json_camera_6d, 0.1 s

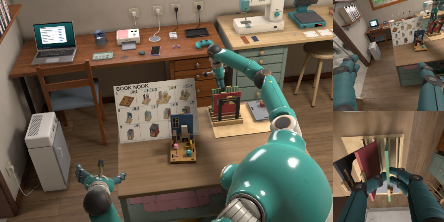R 297 -118 2007, 25 76 59, -11 -59 80, 0, tips 0 -10 145, 12 7 147, -12 7 146. L -216 203 1237, -13 -18 98, 98 13 15, 126, tips 0 75 145, 12 -74 147, -12 -74 147. Base. Camera 2152, -7 -80 -59
{"right": {"position": [0.297, -0.118, 2.007], "rotation": [-0.962, 0.267, 0.065, -0.109, -0.589, 0.801], "gripper": 0.000, "thumb": [0.000, -0.010, 0.145], "index": [0.012, 0.007, 0.147], "middle": [-0.012, 0.007, 0.146]}, "left": {"position": [-0.216, 0.203, 1.237], "rotation": [0.156, -0.975, -0.158, 0.980, 0.132, 0.151], "gripper": 0.126, "thumb": [0.000, 0.075, 0.145], "index": [0.012, -0.074, 0.147], "middle": [-0.012, -0.074, 0.147]}, "base": [0.000, 0.000, 0.000]}

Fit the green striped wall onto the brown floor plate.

{"right": {"position": [0.295, -0.133, 1.997], "rotation": [-0.961, 0.268, 0.066, -0.109, -0.588, 0.802], "gripper": 0.000, "thumb": [0.000, 0.013, 0.132], "index": [0.012, -0.011, 0.138], "middle": [-0.012, -0.010, 0.138]}, "left": {"position": [-0.216, 0.203, 1.237], "rotation": [0.156, -0.975, -0.158, 0.980, 0.132, 0.151], "gripper": 0.126, "thumb": [0.000, 0.075, 0.145], "index": [0.012, -0.074, 0.147], "middle": [-0.012, -0.074, 0.147]}, "base": [0.000, 0.000, 0.000]}
